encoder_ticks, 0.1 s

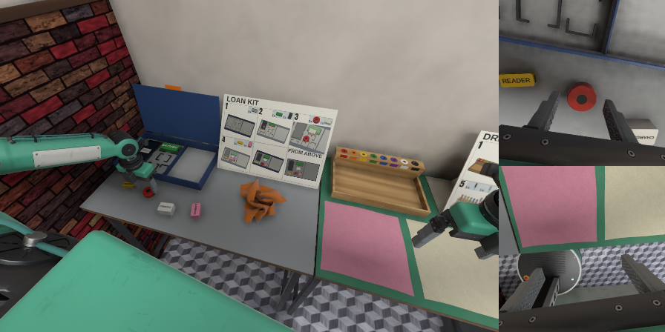R joints 88 63 -85 127 -89 93 -129, 452 -273 233, 1 0 -100, 22 -98 0, 110. L joints 40 90 -68 104 83 -64 23, 412 576 38, -1 0 -100, 12 -99 0, 62. Torso joints 667. Base. Head 24 46. Camera 127 33 659, 63 28 -73, 40 -92 0
3049,2769,1080,3498,1031,3101,585,110,2502,3069,1279,3236,2988,1325,2314,62,667,0,0,2048,2317,2576

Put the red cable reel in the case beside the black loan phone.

3049,2769,1080,3498,1031,3101,585,110,2489,3057,1271,3225,2976,1344,2316,62,667,0,0,2048,2317,2576
